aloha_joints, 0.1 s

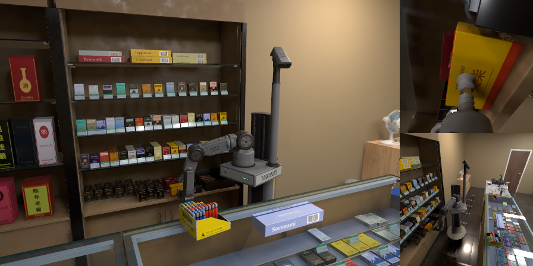R joints 36 97 -7 80 73 -81 -116, 277 -448 742, -32 -95 -3, -39 16 -91, 0. Torso joints 581. Base. Camera 1416 1057 1555, -66 -73 -19, -74 67 -1
[0.636, 1.696, -0.116, 1.393, 1.279, -1.418, -2.024, 0.00, 0.581, 0.000, 0.000, 0.000]

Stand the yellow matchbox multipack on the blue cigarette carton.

[0.641, 1.698, -0.122, 1.386, 1.274, -1.410, -2.027, 0.00, 0.581, 0.000, 0.000, 0.000]
